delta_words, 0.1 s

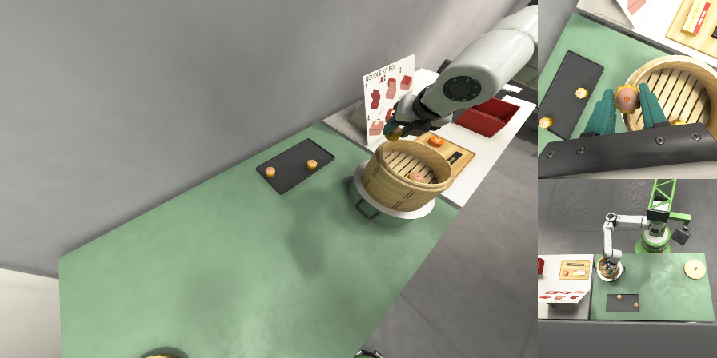R 348 305 406, 15 85 51, 96 0 -29, 35. Base. Head -24 52. Camera 577, 0 79 61, 100 0 0

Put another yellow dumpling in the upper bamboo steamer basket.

R right 48 down 4 near 3 cw 1 close 1 B500500500 E501500
